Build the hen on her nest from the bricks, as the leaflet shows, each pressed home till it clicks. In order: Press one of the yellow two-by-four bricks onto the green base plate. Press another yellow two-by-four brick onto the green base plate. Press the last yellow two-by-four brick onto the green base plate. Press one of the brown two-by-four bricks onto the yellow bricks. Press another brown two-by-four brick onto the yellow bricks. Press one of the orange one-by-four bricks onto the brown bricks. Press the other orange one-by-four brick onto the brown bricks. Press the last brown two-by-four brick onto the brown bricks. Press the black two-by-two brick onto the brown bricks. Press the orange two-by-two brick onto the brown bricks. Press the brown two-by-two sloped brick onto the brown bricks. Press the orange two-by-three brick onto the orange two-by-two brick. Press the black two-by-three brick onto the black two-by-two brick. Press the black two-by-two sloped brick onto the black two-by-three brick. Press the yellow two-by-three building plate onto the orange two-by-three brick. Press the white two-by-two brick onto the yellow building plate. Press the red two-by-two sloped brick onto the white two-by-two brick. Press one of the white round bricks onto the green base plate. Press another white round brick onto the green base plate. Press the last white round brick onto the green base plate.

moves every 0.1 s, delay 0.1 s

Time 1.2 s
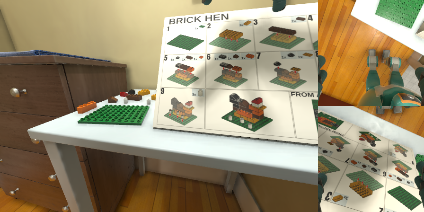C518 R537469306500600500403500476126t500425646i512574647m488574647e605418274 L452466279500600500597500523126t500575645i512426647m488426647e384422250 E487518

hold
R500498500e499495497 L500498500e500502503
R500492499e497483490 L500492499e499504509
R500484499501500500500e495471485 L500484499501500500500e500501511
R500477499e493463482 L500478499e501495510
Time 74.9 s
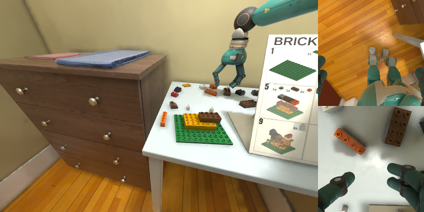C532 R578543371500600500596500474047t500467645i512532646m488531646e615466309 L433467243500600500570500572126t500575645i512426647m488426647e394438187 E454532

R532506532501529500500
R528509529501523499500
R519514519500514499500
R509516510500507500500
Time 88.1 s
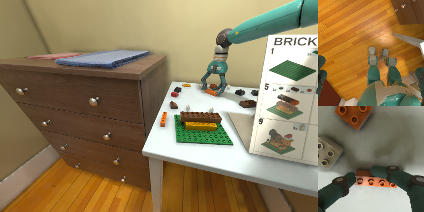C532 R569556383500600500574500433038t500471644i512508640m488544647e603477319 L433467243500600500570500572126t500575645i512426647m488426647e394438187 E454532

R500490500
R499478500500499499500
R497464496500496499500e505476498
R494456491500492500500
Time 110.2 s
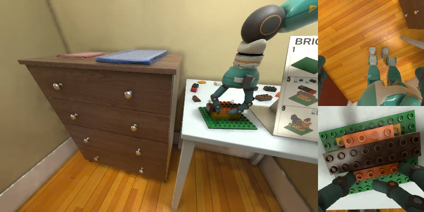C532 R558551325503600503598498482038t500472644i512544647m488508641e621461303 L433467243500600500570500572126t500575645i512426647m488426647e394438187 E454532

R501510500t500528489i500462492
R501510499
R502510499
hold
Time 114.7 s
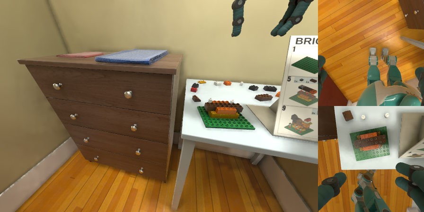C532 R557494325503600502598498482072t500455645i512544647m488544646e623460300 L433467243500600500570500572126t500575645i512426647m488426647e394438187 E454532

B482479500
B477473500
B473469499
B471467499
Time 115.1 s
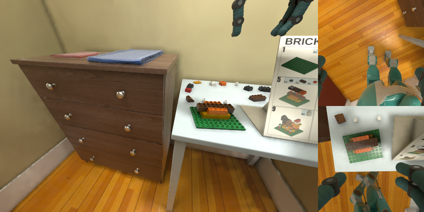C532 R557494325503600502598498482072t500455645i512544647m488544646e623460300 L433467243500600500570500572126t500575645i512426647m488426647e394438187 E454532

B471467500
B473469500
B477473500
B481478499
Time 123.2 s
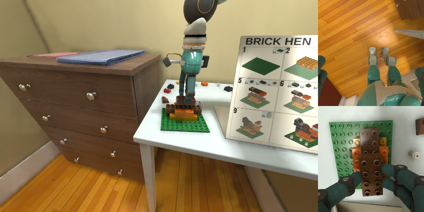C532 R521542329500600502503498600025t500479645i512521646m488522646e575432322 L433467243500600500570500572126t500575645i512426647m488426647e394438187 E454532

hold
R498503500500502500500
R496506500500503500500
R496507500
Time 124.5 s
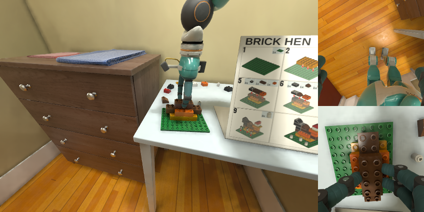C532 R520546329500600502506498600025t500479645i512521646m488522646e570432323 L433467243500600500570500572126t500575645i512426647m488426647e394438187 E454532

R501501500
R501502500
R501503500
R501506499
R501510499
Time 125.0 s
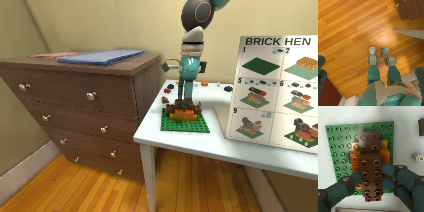C532 R520546329500600502506498600025t500479645i512521646m488522646e570432324 L433467243500600500570500572126t500575645i512426647m488426647e394438187 E454532

R502512498
R502513498t500530485i500475490m500477491
R502512498
R502513498
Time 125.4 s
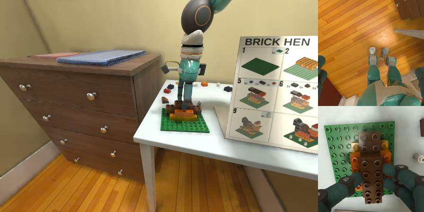C532 R520547329500600503506497600025t500480644i512522646m488522645e569433324 L433467243500600500570500572126t500575645i512426647m488426647e394439187 E454532

hold
R503512499
hold
hold
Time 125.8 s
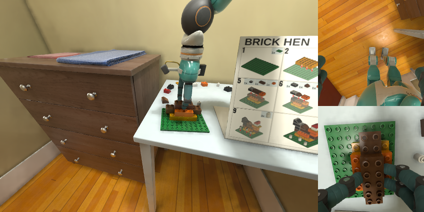C532 R520547329500600503506497600025t500481643i512523646m488523645e569433324 L433467243500600500570500572126t500575645i512426647m488426647e394439187 E454532

R502505501
R501499501t500521491i500480494m500481495
R500499501t500508498i500493499m500493499
R499499500t500500499i500501500m500501500
R499499500500500500500t500499499i500502500m500502500
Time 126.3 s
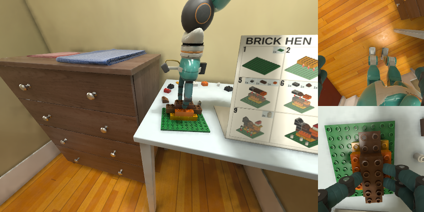C532 R520546329500600502506498600027t500480644i512523646m488524646e569432324 L433467243500600500570500572126t500575645i512426647m488426647e394438187 E454532

Rt500498499i500503499m500503499
Ri500503500
Rt500499500i500502500m500502500
R501497501500501500500i500501500m500499500
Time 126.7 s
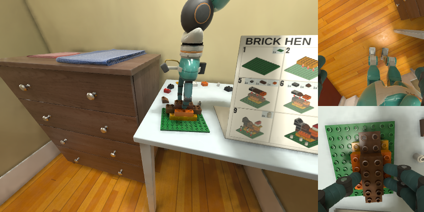C532 R520546329500600503506497600032t500477644i512526646m488526645e569432324 L433467243500600500570500572126t500575645i512426647m488426647e394438187 E454532

R504482508500504500500
R510469516500509500500
R522477522500517500500t500497500m500500501
R530494523499522500500t500496501i500501500m500501501
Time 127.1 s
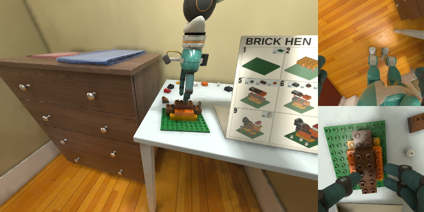C532 R521539332500600503513497599032t500477644i512527646m488526645e578431322 L433467243500600500570500572126t500575645i512426647m488426647e394438187 E454532

R522502516499515499500t500495502m500502501
R508502506500505499500e502498498
Re492491499
R507501506500508500500t500498500i500502500m500502500
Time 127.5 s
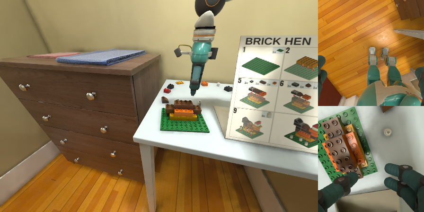C532 R530537339501600502533498594038t500472645i512528646m488527646e587434320 L433467243500600500570500572126t500575645i512426647m488426647e393438187 E454532

R523502518500522500500t500498500
R535504527500532500500
R537504528500536500500
R536504527500537500500
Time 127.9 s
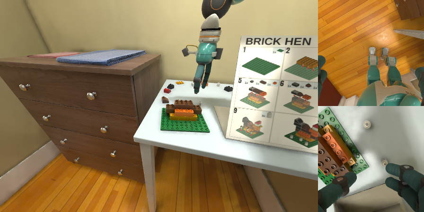C532 R538538346501600502558498581042t500470645i512529646m488529646e594438318 L433467243500600500570500572126t500575645i512426647m488426647e394438187 E454532

R535504526500538500500
R534503525500538500500
R534503525500539500500
R533503526500539500500
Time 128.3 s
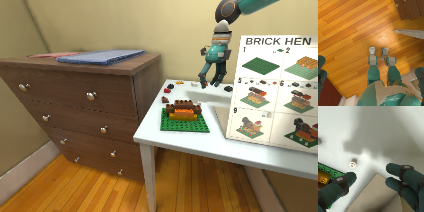C532 R553539357501600500593499537042t500470645i512530646m488529646e608453314 L433467243500600500570500572126t500575645i512426647m488426647e394438187 E454532

R534503526500539499500
R534503525500538499500
R534504526501538500500
R534504527501538500500
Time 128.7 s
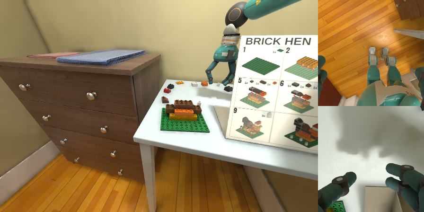C532 R568540369501600499598499480042t500470645i512530646m488529646e610456313 L433467243500600500570500572126t500575645i512426647m488426647e394438187 E454532

R534503527500537500500
R536503528500536499500
R538504529501534499500
R537506529501531500500
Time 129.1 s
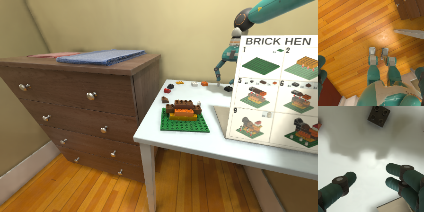C532 R583542381500600499573500431042t500470645i512530646m488529646e609460315 L433467243500600500570500572126t500575645i512426647m488426647e394438187 E454532

R535511528501527500500
R527515522500519499500
R515518512500510499500
R506514505500504499500
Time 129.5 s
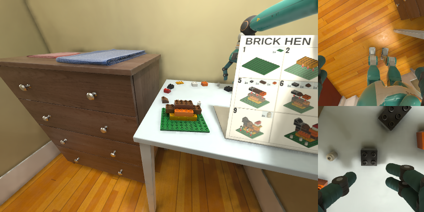C532 R597546392499600500540500408042t500470645i512530646m488529646e604472319 L433467243500600500570500572126t500575645i512426647m488426647e394438187 E454532

R503507502
R501501501
hold
hold
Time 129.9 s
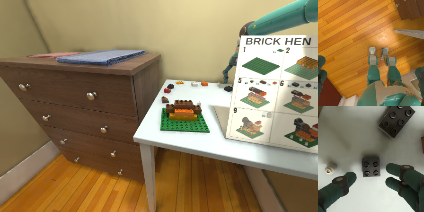C532 R599549393500600500537500407042t500470645i512530646m488529646e602476320 L433467243500600500570500572126t500575645i512426647m488426647e394438187 E454532

R500507500
R500515500
R500517500
R499514501
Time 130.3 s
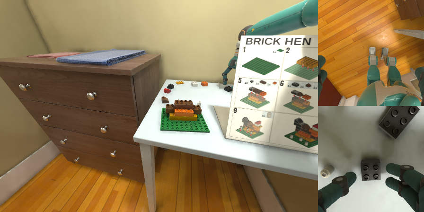C532 R599553393500600500537500407042t500470645i512530646m488529646e601478321 L433467243500600500570500572126t500575645i512426647m488426647e394438187 E454532

R499509500
R500503500
hold
Rt500504500i500497501m500496500
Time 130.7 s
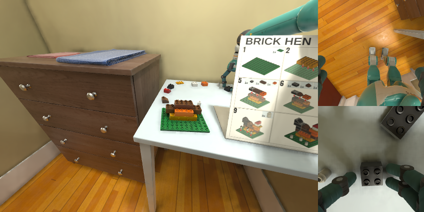C532 R599556394500600500537500407042t500470645i512530646m488529646e600480321 L433467243500600500570500572126t500575645i512426647m488426647e394438187 E454532

Rt500512500i500489501m500488500
Ri500489500
Rt500503499i500497499m500498499
Rt500512495i500491497m500491497
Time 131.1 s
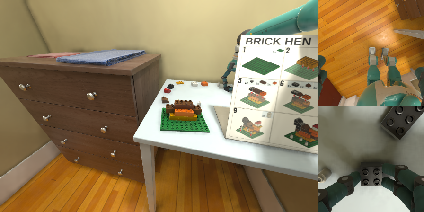C532 R599556394500600500537500407028t500477646i512523647m488522647e600480321 L433467243500600500570500572126t500575645i512426647m488426647e394438187 E454532

Rt500524489i500483493m500482493
Rt500530485i500477491m500476491
hold
Rt500529486i500476491m500476490
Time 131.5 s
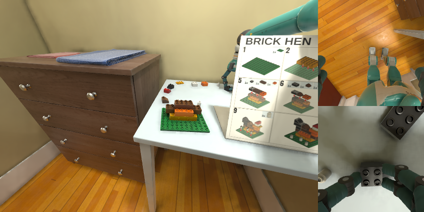C532 R599556394500600500537500407025t500479644i512522646m488522646e600480321 L433467243500600500570500572126t500575645i512426647m488426647e394438187 E454532

hold
hold
R498489498
R493478495
R479473486501502500500
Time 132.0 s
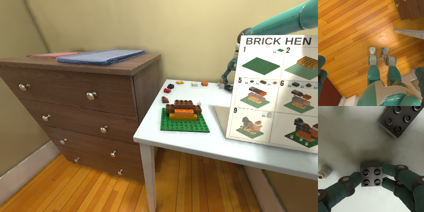C532 R598553393500600500537500407025t500480644i512522646m488522646e601479320 L433467243500600500570500572126t500575645i512426647m488426647e394438187 E454532

R464477475500504500500
R453482468499505500500
R447488465499506501500e502462494
R445491463499507501500e496465497
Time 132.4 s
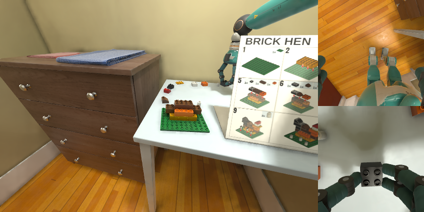C532 R582545382501600500532500405025t500480644i512522646m488522646e607463317 L433467243500600500570500572126t500575645i512426647m488426647e394438187 E454532

R445491462499508501500e493472499
R446491463499508501500e496487500
R446491464499508501500e499504502
R446491465499508501500e498513506
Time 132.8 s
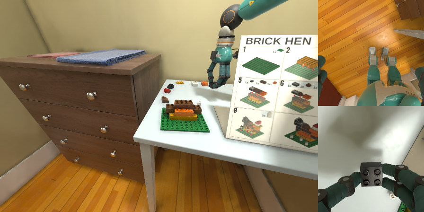C532 R559541365500600499521499402025t500480644i512522646m488522646e605451316 L433467243500600500570500572126t500575645i512426647m488426647e394438187 E454532

R446491464498509501500e496522509
R445490464498509501500
R445493463499508500500
R444491464499507501500
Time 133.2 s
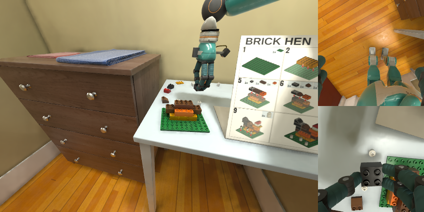C532 R536537349500600497508497400025t500480644i512522646m488522646e603460319 L433467243500600500570500572126t500575645i512426647m488426647e394438187 E454532

R446491465499506501500
R449495466499505501500e463532519
R455501470499505500500
R469508480
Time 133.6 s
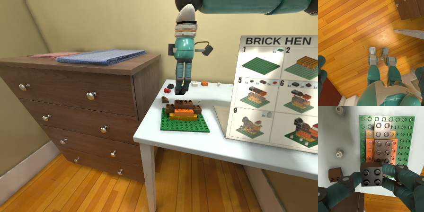C532 R514535334499600497500497400025t500480644i512522646m488522646e591476327 L433467243500600500570500572126t500575645i512426647m488426647e394438187 E454532

R484513490500501501500
R495510496
hold
hold
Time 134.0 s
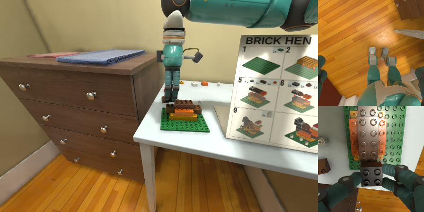C532 R508539330499600497498497400025t500480644i512522646m488522646e583484330 L433467243500600500570500572126t500575645i512426647m488426647e393438187 E454532

hold
hold
R501502502500501500500
R501505504501502500500
R501509503
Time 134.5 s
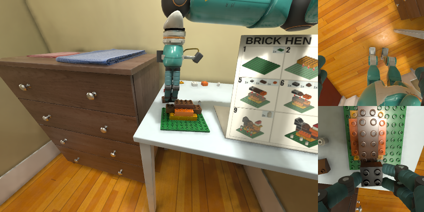C532 R508539330498600497497497400025t500480644i512522646m488522646e583484329 L433467243500600500570500572126t500575645i512426647m488426647e394438187 E454532

R501511501
R502510500
R502508499
R501508499
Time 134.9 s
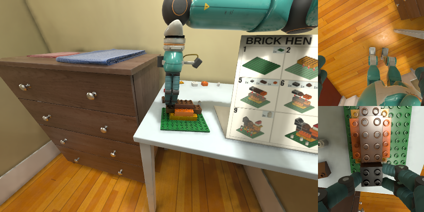C532 R508543331498600498496498400025t500480644i512522646m488521646e584485329 L433467243500600500570500572126t500575645i512426647m488426647e394438187 E454532

R501507500t500528487m500475490
R501505499
hold
hold
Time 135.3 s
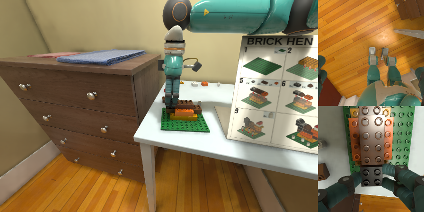C532 R509545332498600498496498400025t500479644i512522646m488521646e584486329 L433467243500600500570500572126t500575645i512426647m488426647e394438187 E454532

R500501500
R500499500
R500499499
R501500498500499500500
R501503498
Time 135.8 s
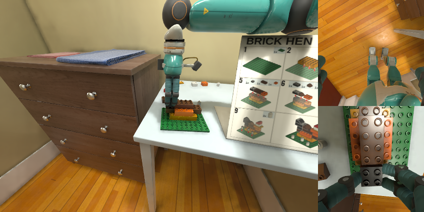C532 R508544332498600498496498400025t500479644i512522646m488521646e584486329 L433467243500600500570500572126t500575645i512426647m488426647e394438187 E454532

R501505499
hold
R501503499
hold
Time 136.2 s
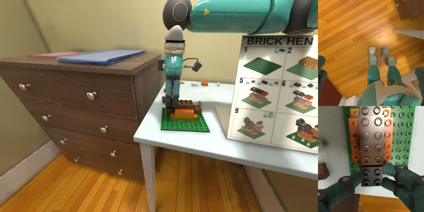C532 R508545332498600498497498400025t500479644i512522646m488521646e584486329 L433467243500600500570500572126t500575645i512426647m488426647e394438187 E454532

hold
R502501498
R502500498
R502501498
hold
R502503499500501499500
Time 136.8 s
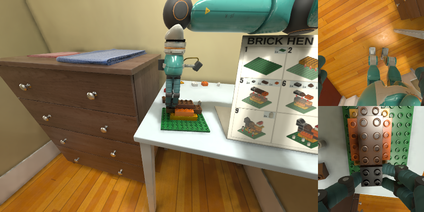C532 R509544331498600498497498400025t500479644i512522646m488521646e584486329 L433467243500600500570500572126t500575645i512426647m488426647e394438187 E454532

R502505499
R501508498499500500500
R501510498
R502512497
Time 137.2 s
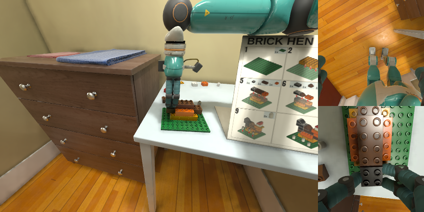C532 R509545331499600499496499400025t500480644i512522646m488521646e584486329 L433467243500600500570500572126t500575645i512426647m488426647e394438187 E454532

R502513497
R502513496
R502513496
R501501502500500500500
hold
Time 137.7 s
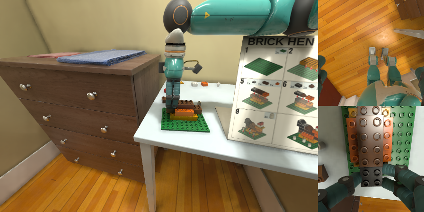C532 R509546332498600499496499400025t500479644i512522646m488521646e585486329 L433467243500600500570500572126t500575645i512426647m488426647e394438188 E454532

L501499502
hold
hold
Rt500516494i500487496m500486495
Rt500502500i500499500m500498500
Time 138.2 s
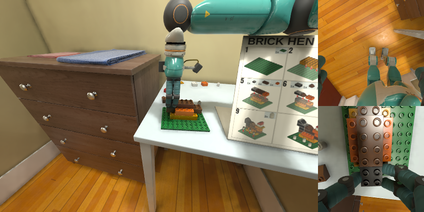C532 R509546332499600500496500400025t500479644i512522646m488521646e585486329 L433467243500600500570500572126t500575645i512426647m488426647e394438188 E454532

Rt500499500i500501500m500501500
Rt500498500i500503500m500502500
Rt500497500i500503500m500503500
Rt500497500i500504500m500504500
Ri500502500
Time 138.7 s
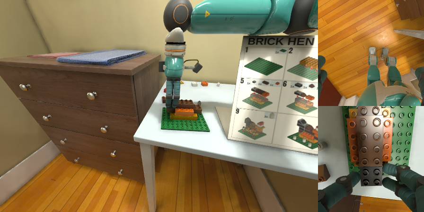C532 R509546332498600500496500400032t500475645i512525646m488524646e585486329 L433467243500600500570500572126t500575645i512426647m488426647e394438187 E454532

Rt500497500i500502500
Rm500502500
Rt500498500
Ri500501500
R500502500t500499500
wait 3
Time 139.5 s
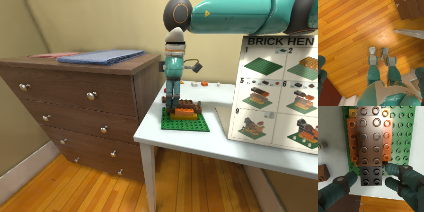C532 R509545332498600500496500400040t500471645i512528646m488528646e584486329 L433467243500600500570500572126t500575645i512426647m488426647e394438188 E454532

Re500495501
Re499483504
Re498474506
Re497472506
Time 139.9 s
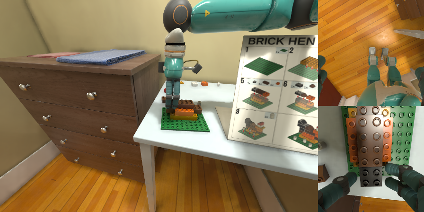C532 R509546332498600499496499400040t500471645i512528646m488528646e584483329 L433467243500600500570500572126t500575645i512426647m488426647e393438187 E454532

R500500499e496474505
Re496476504
Re495478503
Re496480502
